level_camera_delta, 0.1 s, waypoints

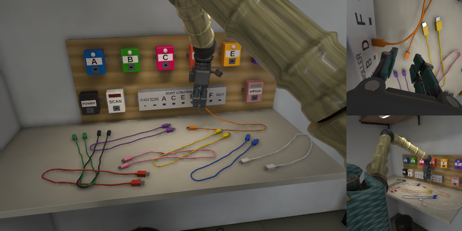R 95 412 943, -7 100 1, -4 0 -100, 42. Base. Camera 527, -1 44 90, 100 3 0

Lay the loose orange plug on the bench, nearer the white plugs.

R498534487500501500484 B500500500
